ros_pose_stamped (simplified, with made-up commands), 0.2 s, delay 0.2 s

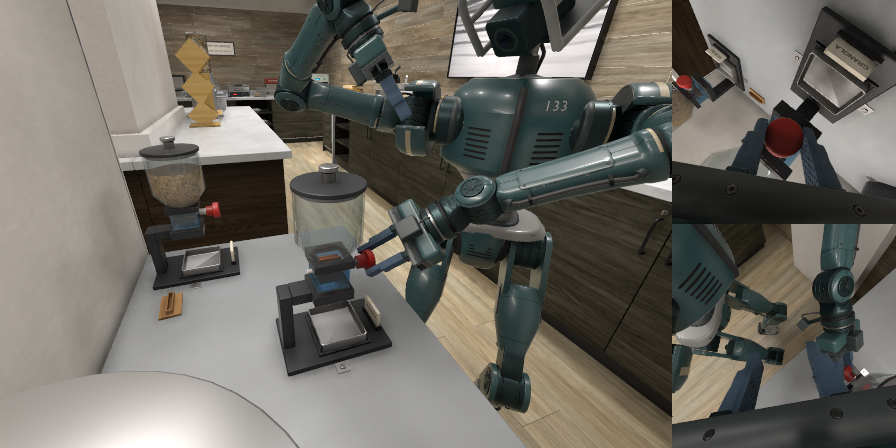R 300 -190 407, -15 55 -82, 96 27 1, 47. L 422 -194 161, 27 -75 -60, 60 62 -50, 36. Base. Camera 864 -44 461, -80 -40 -44, -44 90 1
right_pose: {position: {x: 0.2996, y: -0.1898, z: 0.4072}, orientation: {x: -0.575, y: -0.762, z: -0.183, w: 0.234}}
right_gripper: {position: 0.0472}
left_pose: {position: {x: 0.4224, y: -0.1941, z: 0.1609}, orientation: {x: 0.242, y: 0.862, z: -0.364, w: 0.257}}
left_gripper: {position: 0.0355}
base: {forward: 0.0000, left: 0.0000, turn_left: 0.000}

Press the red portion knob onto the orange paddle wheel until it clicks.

right_pose: {position: {x: 0.2996, y: -0.1898, z: 0.4073}, orientation: {x: -0.575, y: -0.762, z: -0.183, w: 0.234}}
left_pose: {position: {x: 0.4273, y: -0.1990, z: 0.1609}, orientation: {x: 0.242, y: 0.862, z: -0.363, w: 0.258}}
left_gripper: {position: 0.0000}
base: {forward: 0.0000, left: -0.0001, turn_left: 0.001}
